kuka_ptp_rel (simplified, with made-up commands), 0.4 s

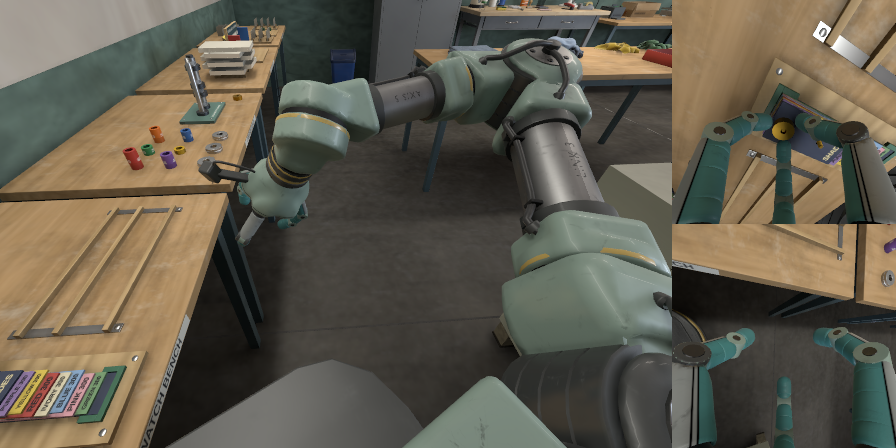R joints 113 46 -99 130 -126 81 -64, 484 -130 140, 50 24 -84, 60 -79 14, 72, tips 0 -44 146, 38 22 147, -38 22 146. L joints -50 134 39 102 -89 78 -42, 484 328 61, 0 0 -100, 52 -86 0, 30, tips 0 23 146, 20 -12 146, -20 -12 147. Torso joints 223. Base. Camera 96 -44 466, 63 -40 -67, -53 -85 0

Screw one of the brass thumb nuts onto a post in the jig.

R: GRIP(71.8)
L: PTP_REL {A1 0.24, A2 0.12, A3 -0.43, A4 -0.05, A5 0.45, A6 -0.33, A7 44.63}
L: GRIP(30.9)
L: SET_thumb({thumb_x 0.0, thumb_y 1.2, thumb_z 0.0})
